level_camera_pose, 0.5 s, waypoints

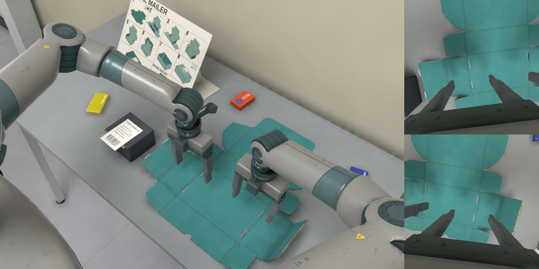R 127 948 577, -7 100 5, 76 9 -64, 102. L -38 971 716, 4 100 -3, 77 -5 -64, 104. Base. Camera 1038, -1 75 66, 100 1 0
R532737394493600505576509436102 L491743429504600497577495436104 B500500500

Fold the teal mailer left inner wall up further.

R526746399500600500577500436102 L469743447510599492576487436104 B500500499
